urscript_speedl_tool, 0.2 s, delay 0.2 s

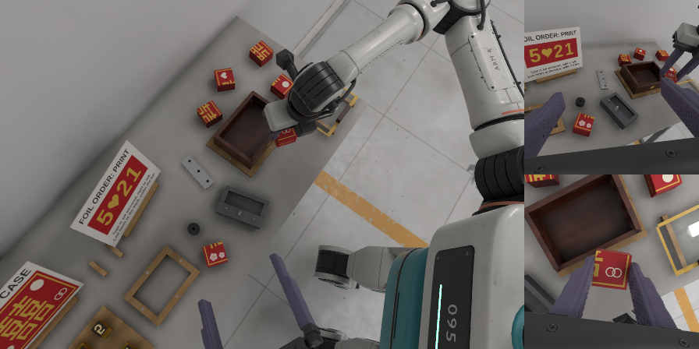R 116 745 341, -5 99 16, 94 -1 34, 45. L 19 600 5, -29 47 84, 79 -38 49, 128. Camera 859, 8 95 30, 100 -9 0

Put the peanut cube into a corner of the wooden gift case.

speedl(in_tool([0.076, -0.004, 0.070, 0.18, 0.02, -0.98]), a=5) # right
rq_move(170) # right
speedl(in_tool([0.000, 0.000, 0.000, 0.00, 0.00, 0.00]), a=5) # left
rq_move(0) # left
